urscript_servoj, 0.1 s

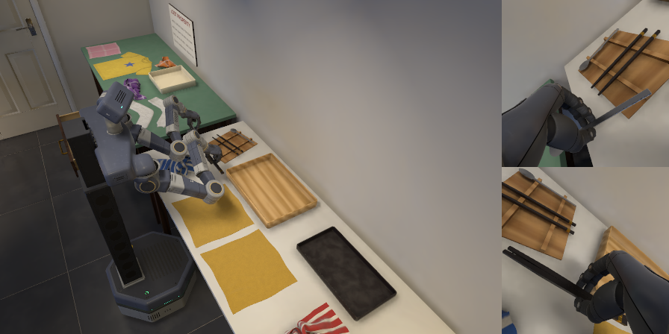R joints 16 66 -71 105 32 -103 69, 478 -16 893, 0 0 -100, 100 0 0, 11, tips 15 31 124, 23 57 125, 6 57 125, -10 43 56, -22 42 51. L joints -31 68 69 108 -39 -99 -58, 500 294 912, 0 0 -100, -100 0 0, 5, tips 15 -36 124, 24 -55 126, 7 -56 125, -11 -43 56, -22 -42 51. Torso joints 486. Base. Camera -95 -1400 2159, 38 65 -66, 87 -50 0
servoj([0.2874, 1.1485, -1.2404, 1.8384, 0.5602, -1.7935, 1.1969]) # right
rq_move(225) # right
set_thumb([0.015, 0.031, 0.124]) # right
set_index([0.023, 0.057, 0.125]) # right
set_middle([0.006, 0.057, 0.125]) # right
set_ring([-0.010, 0.043, 0.056]) # right
set_little([-0.022, 0.042, 0.051]) # right
servoj([-0.5471, 1.1818, 1.2066, 1.8906, -0.6783, -1.7204, -1.0184]) # left
rq_move(242) # left
set_thumb([0.015, -0.036, 0.124]) # left
set_index([0.024, -0.055, 0.126]) # left
set_middle([0.007, -0.056, 0.125]) # left
set_ring([-0.011, -0.043, 0.056]) # left
set_little([-0.022, -0.042, 0.051]) # left
set_torso([0.486])
set_base([0.000, 0.000, 0.0000])

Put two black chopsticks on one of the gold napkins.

servoj([0.2877, 1.1486, -1.2402, 1.8395, 0.5604, -1.7940, 1.1971]) # right
rq_move(255) # right
set_thumb([0.016, 0.045, 0.120]) # right
set_index([0.022, 0.050, 0.122]) # right
set_middle([0.006, 0.051, 0.122]) # right
set_little([-0.021, 0.042, 0.051]) # right
servoj([-0.5477, 1.1819, 1.2059, 1.8917, -0.6787, -1.7208, -1.0185]) # left
rq_move(255) # left
set_thumb([0.017, -0.053, 0.118]) # left
set_index([0.022, -0.046, 0.122]) # left
set_middle([0.006, -0.048, 0.122]) # left
set_ring([-0.011, -0.043, 0.055]) # left
set_base([-0.004, -0.005, -0.0001])
